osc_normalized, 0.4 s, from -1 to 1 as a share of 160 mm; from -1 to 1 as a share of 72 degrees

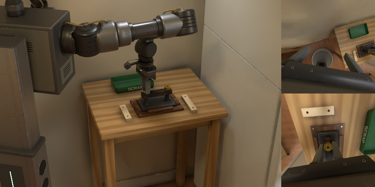R 387 -405 900, 0 0 -100, 78 63 0, 27. L 336 19 1171, 34 0 -94, 1 -100 0, 110. Base. Camera -1361 -798 1930, 84 20 -51, 23 -97 -1

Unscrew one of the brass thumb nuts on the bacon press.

[0.002, -0.001, 0.006, 0.000, 0.000, -0.415, 0.31, 0.000, 0.000, 0.000, 0.000, 0.000, 0.000, -1.00, 0.000, 0.000, 0.000]
